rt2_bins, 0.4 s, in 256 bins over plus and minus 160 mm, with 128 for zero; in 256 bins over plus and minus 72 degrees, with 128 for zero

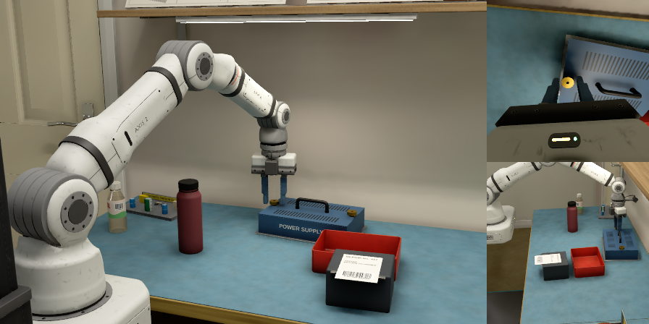R 737 -148 73, 1 0 -100, 16 -99 1, 34. Base. Camera -681 -627 546, 90 36 -24, 37 -93 -2

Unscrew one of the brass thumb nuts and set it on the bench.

0 128 128 127 128 128 128 255 128 128 128
